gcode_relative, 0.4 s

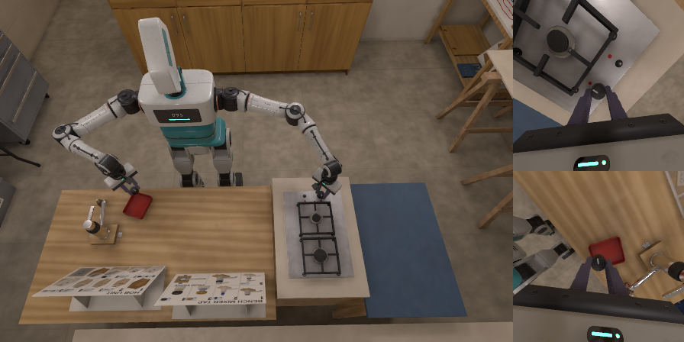R 399 -250 977, 0 0 -100, 71 -71 0, 33. L 422 670 923, 0 0 -100, -71 -70 0, 34. Base. Camera 995 357 2258, -47 0 -88, 2 100 -2

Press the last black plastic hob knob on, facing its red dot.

T1 G91 G1 X0.0 Y0.0 Z0.0 A0.0 B0.0 C0.0 S22.7
T2 G91 G1 X0.0 Y-0.2 Z-8.3 A0.0 B0.0 C0.0 S0.0
